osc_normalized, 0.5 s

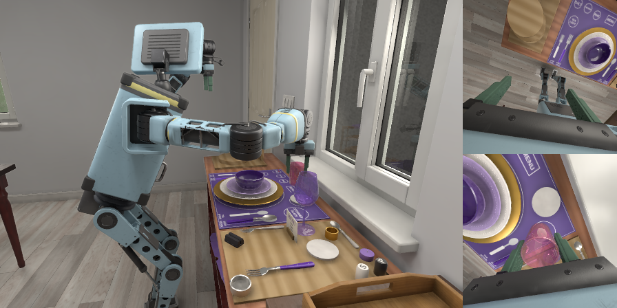R 592 -307 167, -1 0 -100, 91 -41 -1, 56. L 355 246 470, 0 0 -100, 0 -100 0, 110. Base. Camera 79 -1151 524, 27 92 -29, 96 -28 -1

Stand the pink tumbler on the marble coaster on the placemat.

[0.307, 0.232, -0.414, 0.000, -0.003, 0.161, 0.15, 0.000, 0.000, 0.000, 0.000, 0.000, 0.000, -1.00, 0.000, 0.000, 0.000]
